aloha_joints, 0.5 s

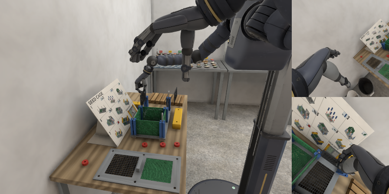R joints 34 34 -39 79 40 -65 20, 594 -251 187, -19 4 -98, 98 11 -18, 0, tips 16 40 124, 21 55 123, 4 53 121, -10 40 66, -22 39 60. L joints -60 60 89 122 104 -66 -14, 359 470 551, 29 -9 -95, -91 27 -30, 96, tips 15 12 123, 21 -106 124, 4 -106 125, -13 -107 122, -28 -104 102. Torso joints 909. Base. Camera 305 863 647, 22 -89 -40, -97 -22 -3
[-1.046, 1.040, 1.551, 2.130, 1.810, -1.151, -0.246, 1.00, 0.015, 0.012, 0.123, 0.021, -0.106, 0.124, 0.004, -0.106, 0.125, -0.013, -0.107, 0.122, -0.028, -0.104, 0.102, 0.595, 0.589, -0.676, 1.380, 0.692, -1.131, 0.355, 0.00, 0.016, 0.040, 0.124, 0.021, 0.055, 0.123, 0.004, 0.053, 0.121, -0.010, 0.040, 0.066, -0.022, 0.039, 0.060, 0.909, 0.000, 0.000, 0.000]

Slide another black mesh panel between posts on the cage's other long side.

[-1.046, 1.041, 1.550, 2.130, 1.810, -1.151, -0.246, 1.00, 0.015, 0.012, 0.123, 0.021, -0.106, 0.124, 0.004, -0.106, 0.125, -0.013, -0.107, 0.122, -0.028, -0.104, 0.102, 0.564, 0.535, -0.692, 1.247, 0.665, -1.007, 0.310, 0.00, 0.018, 0.057, 0.118, 0.021, 0.047, 0.119, 0.004, 0.047, 0.117, -0.010, 0.040, 0.067, -0.021, 0.039, 0.060, 0.909, 0.000, 0.000, 0.000]
